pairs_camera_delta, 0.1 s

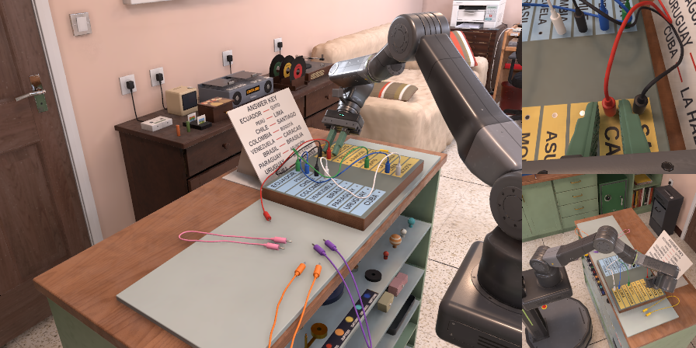R 206 -70 1288, -41 89 -21, -79 -23 56, 19. Base. Camera 562, -4 -90 -43

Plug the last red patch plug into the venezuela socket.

position x=+7 y=-18 z=+2 rotation rx=-0.2 ry=+1.2 rz=-0.2
